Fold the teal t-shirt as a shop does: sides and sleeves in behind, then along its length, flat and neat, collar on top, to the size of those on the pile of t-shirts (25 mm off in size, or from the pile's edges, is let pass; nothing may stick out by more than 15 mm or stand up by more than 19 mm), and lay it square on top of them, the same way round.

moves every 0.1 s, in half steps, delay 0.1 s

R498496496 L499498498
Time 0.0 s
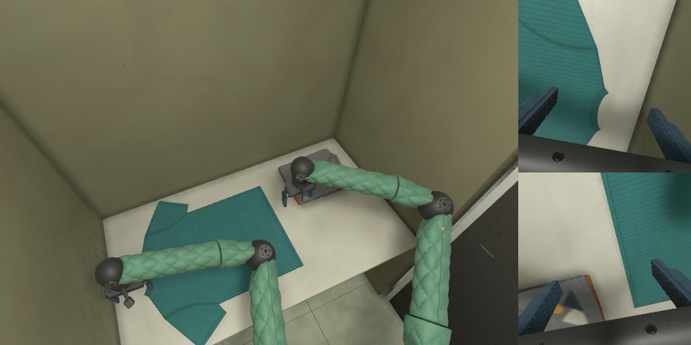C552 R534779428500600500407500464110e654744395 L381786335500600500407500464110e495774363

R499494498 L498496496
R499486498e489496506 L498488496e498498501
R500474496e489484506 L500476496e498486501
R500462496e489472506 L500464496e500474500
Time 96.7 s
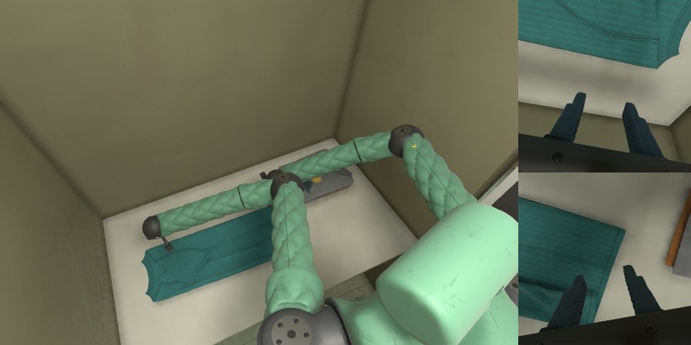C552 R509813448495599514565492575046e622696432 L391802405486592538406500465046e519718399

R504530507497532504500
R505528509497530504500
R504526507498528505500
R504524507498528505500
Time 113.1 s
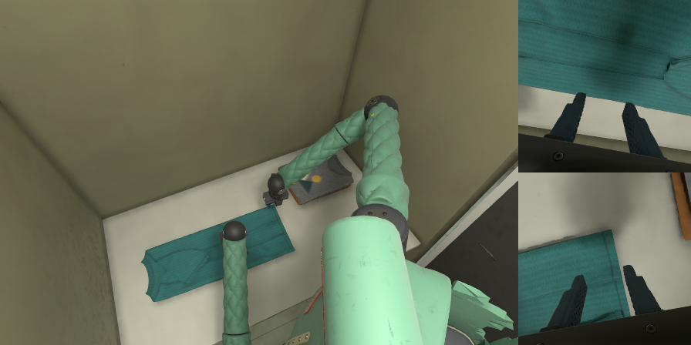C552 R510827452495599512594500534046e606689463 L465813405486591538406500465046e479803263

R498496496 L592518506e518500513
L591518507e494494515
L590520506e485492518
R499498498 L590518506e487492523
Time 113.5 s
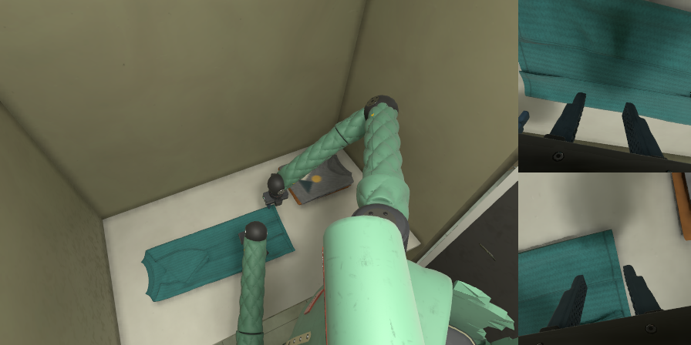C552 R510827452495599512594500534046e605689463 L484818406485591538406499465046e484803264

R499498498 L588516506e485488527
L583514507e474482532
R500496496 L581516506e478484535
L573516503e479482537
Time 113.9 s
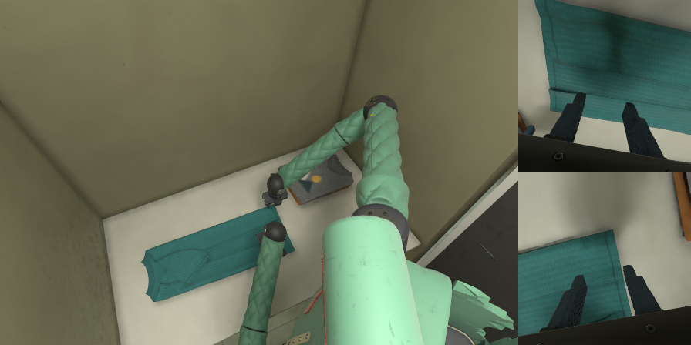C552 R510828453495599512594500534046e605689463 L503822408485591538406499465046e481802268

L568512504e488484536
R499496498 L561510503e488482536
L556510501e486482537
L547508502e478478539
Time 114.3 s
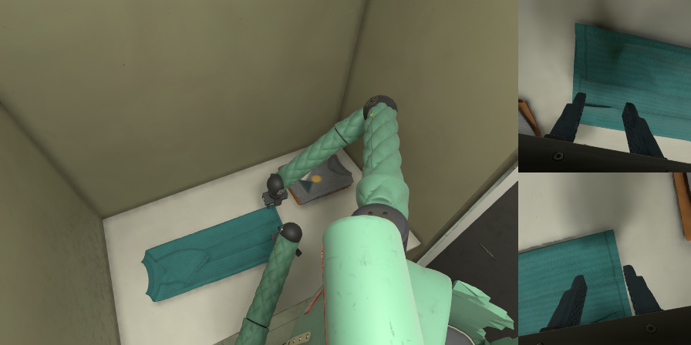C552 R509828452495599512594500534046e605689463 L516825409485591538406499465046e477799273

L539506501e476478540
L523502501e486484528
Le497492515
hold
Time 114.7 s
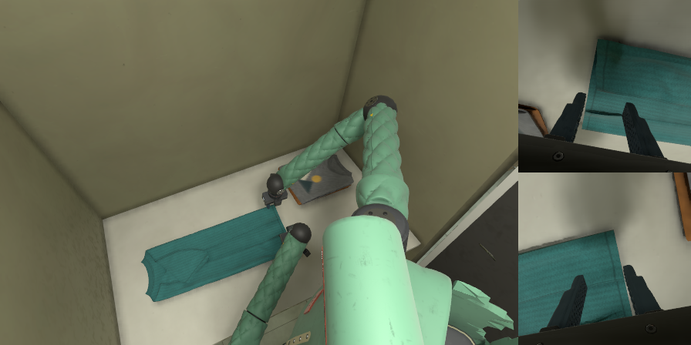C552 R509828453495599512594500534046e605689463 L525828410485591538406499465046e473795279

hold
hold
R500498496
R499498494502500499500 L499498494
R499496494
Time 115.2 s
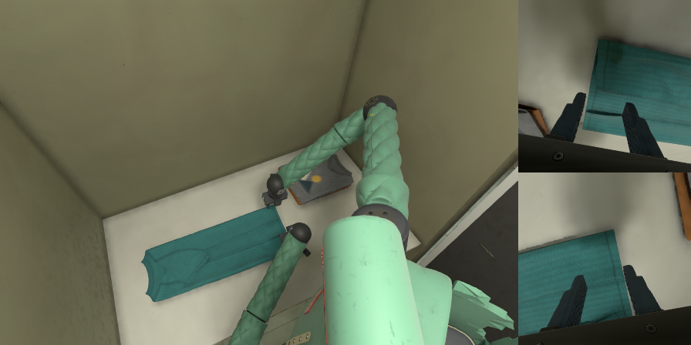C552 R509828452495599513594500534046e605689463 L525828410486591538406500465046e473795279

hold
L501498497
hold
R501498497501500502503 L501500497
R498520496 L498518496
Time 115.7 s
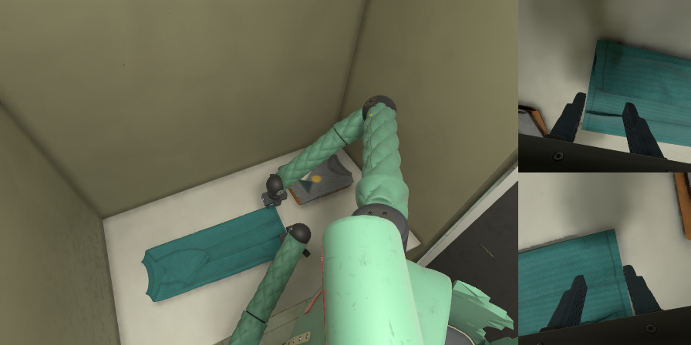C552 R509828452496599513594500535046e604689463 L525828409486591538406500465046e473795278

R496546497500500500500 L495544496
R495558498 L492556498
R495556498 L492552498e502502499
R496546497 L494542497e501500502
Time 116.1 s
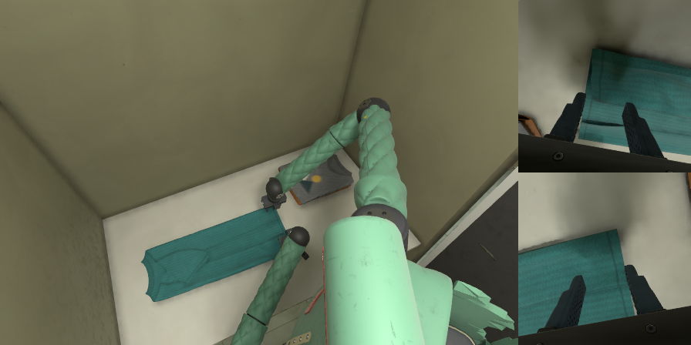C552 R508836452495599513594500535049e599693464 L524836409486591538406500465046e474797276

R498536496 L496536497e504500503
R500528496 L500528496e506500503
R501522497 L500522496e506500506
R500518496 L500520496e506498506
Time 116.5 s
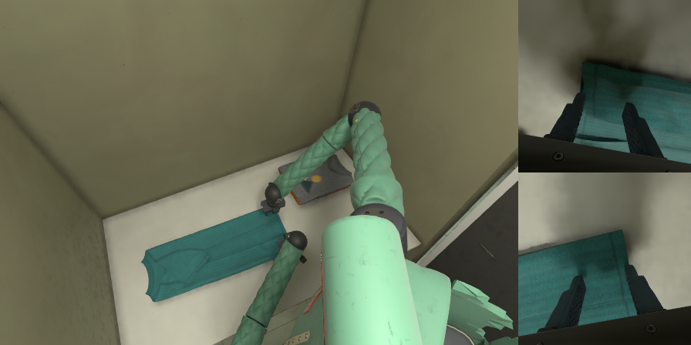C552 R507845452495599513594500535049e593697465 L523844409486591538406500465046e474797275

R499516498 L499516498
R499512498 L501512497
R501506497500500500497 L501508497
R501500497500500500509
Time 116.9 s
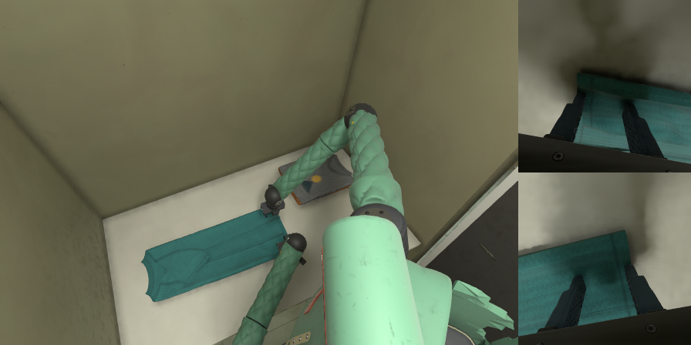C552 R507849452495599513594500535049e590699465 L523848409486591538406500465046e474797275

hold
hold
hold
hold
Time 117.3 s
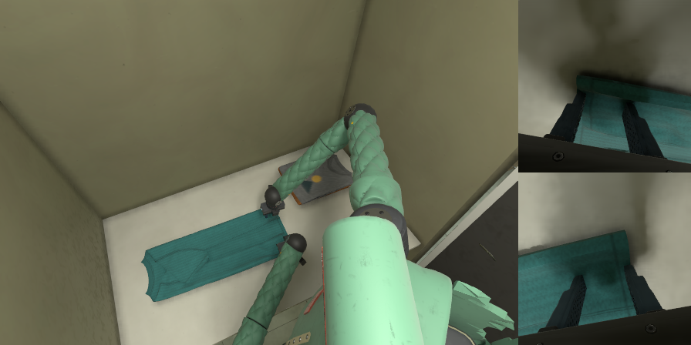C552 R507849452495599513594500535048e590699465 L523849409486591538406500465046e474797274

hold
R495500496500500500490 L495500496500500500490
R492500493500500500490 L492500493
R492500493500500500492
L496500497500500500497
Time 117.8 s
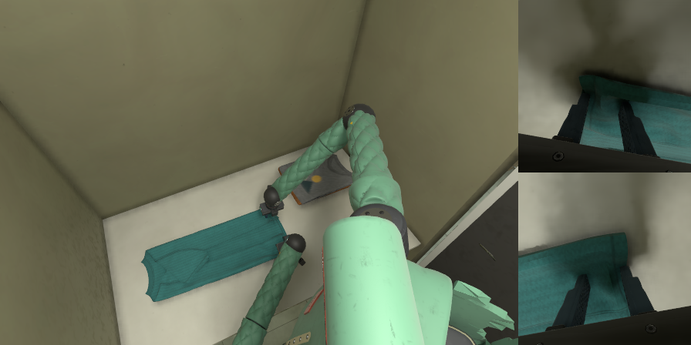C552 R506849452496599513594500535038e589700465 L522849409486591538406500465037e474797274

hold
hold
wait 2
R495500496501500502491 L494500494500500500490
R492500493e480504502 L490500494
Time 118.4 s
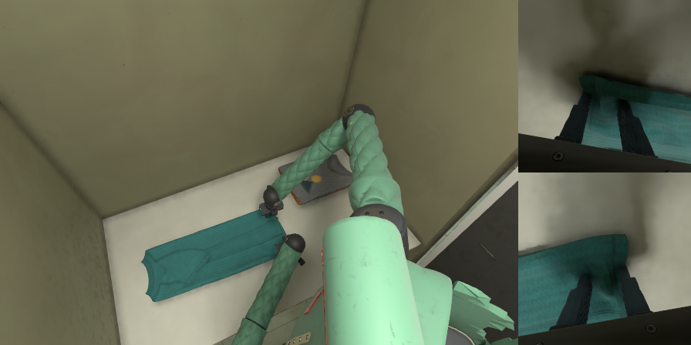C552 R506849451496599513594500535033e588700465 L521849409486591538406500465034e474797274

R493500495500500500497
L496500497
R501500497 L498500496
hold
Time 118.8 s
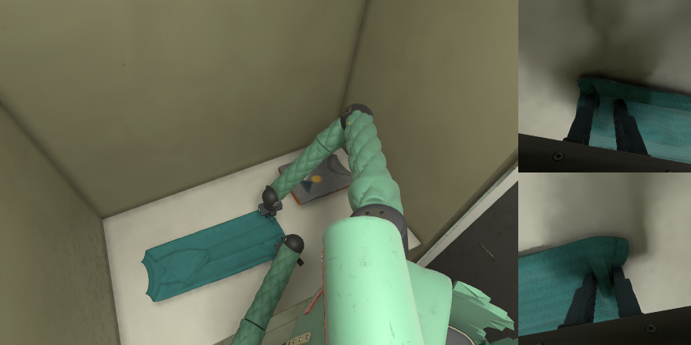C552 R504849451496599513594500535023e587700465 L520849408486591538406500466024e473797273

R501500497501500502490 L498500496500500500490
R497500495501500502490 L495500496
R494500494500500500493 L493500495
R494500494500500500493 L494500497500500500497
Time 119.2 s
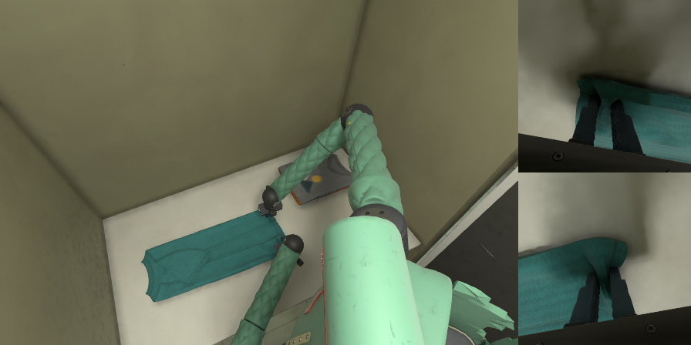C552 R504849451495599513594500535014e587700465 L520849408486591538406501466015e472798273

R498500496500500500504
hold
hold
R501496497 L501496497
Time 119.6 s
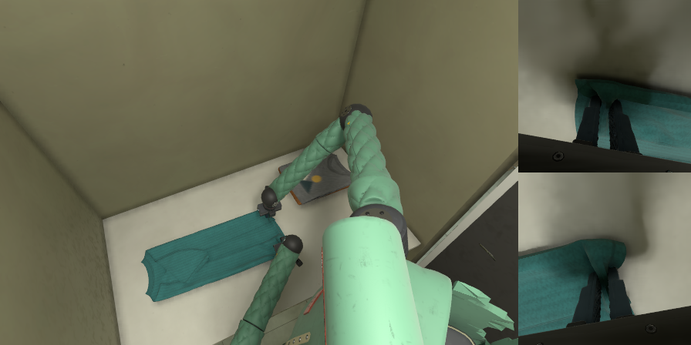C552 R503849450495599513594500535014e586700465 L519849408487591538406501466013e472798272

hold
hold
hold
hold
R498498496500500500493 L498498496500500500488
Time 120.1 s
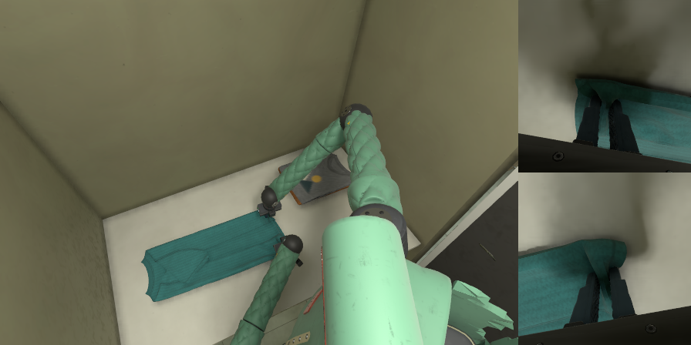C552 R503849450495599513594500535014e586700465 L519849407487591538406501466012e472798272

R495498496500500500493 L495498496
R497498495500500500493
R501498497500500500495
R502498499500500500495
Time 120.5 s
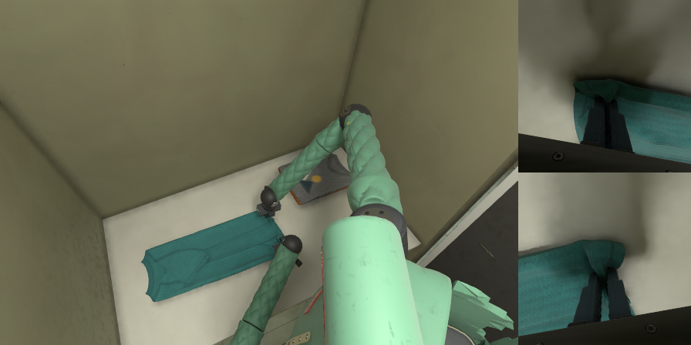C552 R502849450495599513594500535009e586700465 L518849407487591538406501465003e472798272

R501498497500500500495
hold
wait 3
L499492498
L499488498501500502500
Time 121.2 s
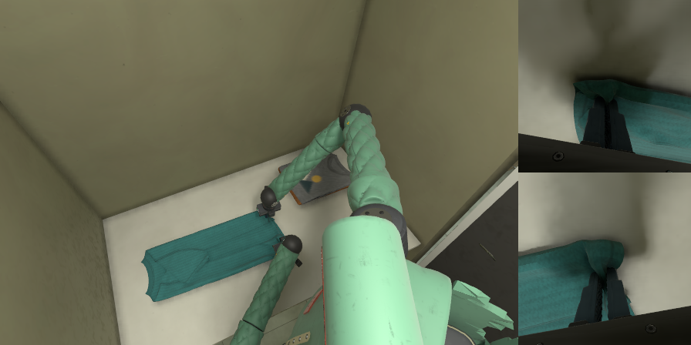C552 R502849450495599513594500535008e586700465 L518849407487591538406501465003e472798272

L501490497
hold
hold
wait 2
L502496499e489490517
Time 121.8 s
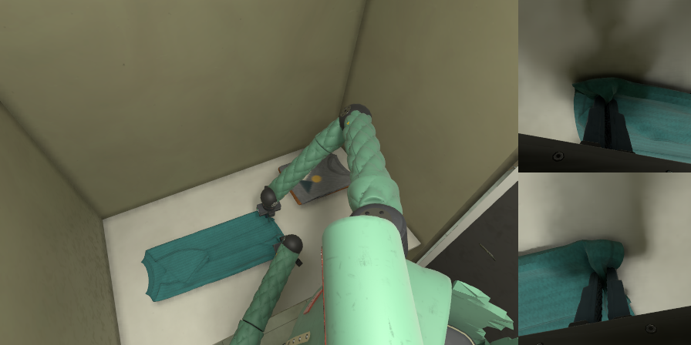C552 R502849450495599513594500535008e586700465 L518847407486591538406500465003e472798272

Le472480524
Le464476529
Le465474528
L504496498497500499540e475478530
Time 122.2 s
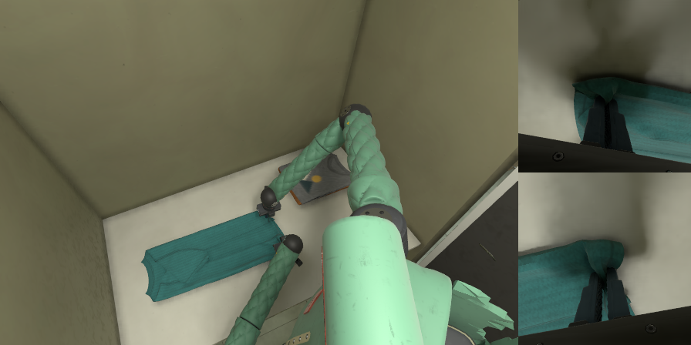C552 R502849450495599513594500535008e586700465 L519847407486591539406500465003e467795275

L508492502495500498540e494484531
L515492503492500498540e510490531
R502496499 L516492505490500499528
L514494504490500499500
